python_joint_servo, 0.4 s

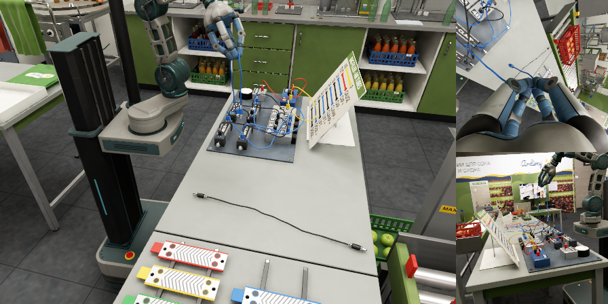R joints -62 75 -20 93 48 63 25, 425 -66 1252, 47 -45 -76, -10 -88 46, 1, tips 0 -9 161, 11 0 161, 0 11 160, -11 0 160. Torso joints 568. Base. Camera 572 -1043 1584, -14 80 -59, 99 17 -1
arm.servo_j([-1.086, 1.312, -0.355, 1.621, 0.830, 1.098, 0.435])
arm.gripper.move(0.001)
arm.move_thumb(0.000, -0.009, 0.161)
arm.move_index(0.011, 0.000, 0.161)
arm.move_middle(0.000, 0.011, 0.160)
arm.move_ring(-0.011, 0.000, 0.160)
torso.move(0.568)
base.move(0.000, 0.000, 0.000)

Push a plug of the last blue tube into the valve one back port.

arm.gripper.move(0.000)
arm.move_thumb(0.000, 0.003, 0.155)
arm.move_index(-0.003, 0.000, 0.154)
arm.move_middle(0.000, -0.002, 0.153)
arm.move_ring(0.001, 0.000, 0.154)
